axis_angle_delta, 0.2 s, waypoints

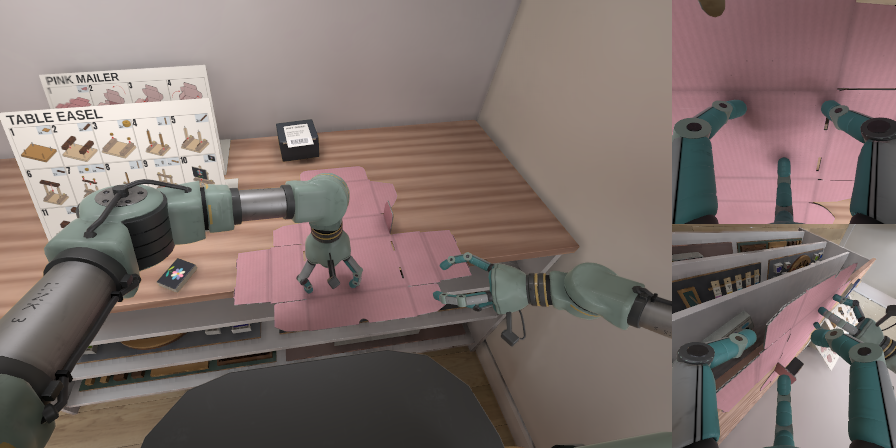R 405 -292 814, 43 75 -50, 25 43 87, 70, tips 0 -44 146, 37 21 147, -37 21 147. L 480 -50 797, 0 -1 -100, -50 87 -1, 95, tips 0 55 147, 48 -28 147, -48 -28 146. Base. Head -8 49. Camera 98 -12 1404, 65 -9 -75, -14 -99 0

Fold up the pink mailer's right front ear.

right position: 0.1 2.4 -0.7; rotation: 0.94 -0.34 0.00 2.1; gripper: 7.1; thumb: 0.0 0.0 0.0; index: 0.0 0.0 0.0; middle: 0.0 0.0 0.0
left position: -0.1 0.1 -1.3; rotation: 0.96 0.25 0.14 1.1; gripper: 10.0; thumb: 0.0 0.1 0.0; index: -0.1 -0.6 0.1; middle: -0.2 -0.6 0.1
base: 0.0 0.0 0.0
